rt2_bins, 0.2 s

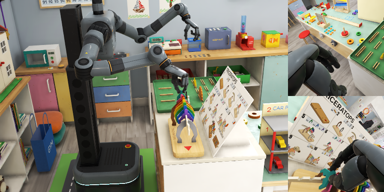R 490 -503 192, 7 -18 -98, 92 -36 13, 1, tips 16 33 123, 24 55 124, 6 45 64, -13 42 57. L 633 275 255, -22 -24 -95, -92 36 12, 42, tips 17 -17 124, 26 -76 125, 6 -76 124, -13 -40 66. Base. Camera 344 -1961 814, -2 92 -40, 100 0 -6

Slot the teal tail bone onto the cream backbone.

0 128 128 123 128 128 128 255 128 128 128 128 128 128 128 128 128 128 128 128 128 128 128 128 128 128 143 128 128 128 128 128 128 128 128 128 128 128 128 128 128 128
